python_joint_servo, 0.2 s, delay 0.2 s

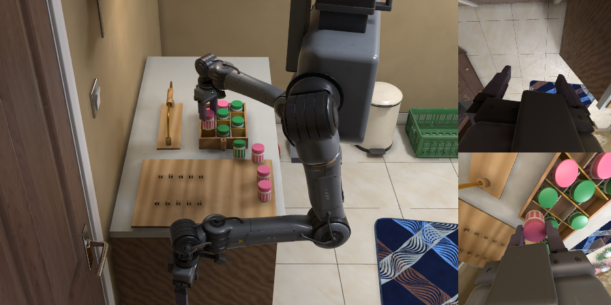R joints 10 5 25 86 4 -97 2, 449 -456 988, 0 0 -100, -53 -85 0, 45. L joints -17 -5 17 113 7 -95 -24, 310 344 972, 0 0 -100, 0 -100 0, 94. Torso joints 669. Base. Camera -6 1328 2253, 16 -77 -62, -98 -21 1
right.servo_j([0.171, 0.094, 0.445, 1.494, 0.066, -1.686, 0.034])
right.gripper.move(0.045)
left.servo_j([-0.303, -0.083, 0.292, 1.973, 0.120, -1.660, -0.423])
left.gripper.move(0.094)
torso.move(0.669)
base.move(0.000, 0.000, 0.000)

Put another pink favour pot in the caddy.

right.servo_j([0.187, 0.088, 0.460, 1.345, 0.062, -1.554, 0.024])
right.gripper.move(0.041)
